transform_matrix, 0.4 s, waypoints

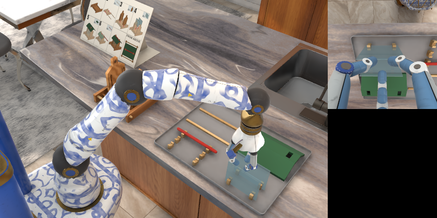R 418 -396 1071, 0 -2 -100, 51 86 -2, 24, tips 0 -20 147, 17 10 147, -18 10 147. Base. Camera -276 -690 1941, 55 50 -67, 67 -74 0
matrix: -0.860 0.510 0.000 0.418 0.510 0.860 -0.019 -0.396 -0.009 -0.017 -1.000 1.071; gripper: 0.024; thumb: 0.000 -0.020 0.147; index: 0.017 0.010 0.147; middle: -0.018 0.010 0.147
base: 0.000 0.000 0.000

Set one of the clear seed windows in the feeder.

matrix: -0.865 0.502 0.000 0.427 0.502 0.864 -0.020 -0.399 -0.010 -0.017 -1.000 1.016
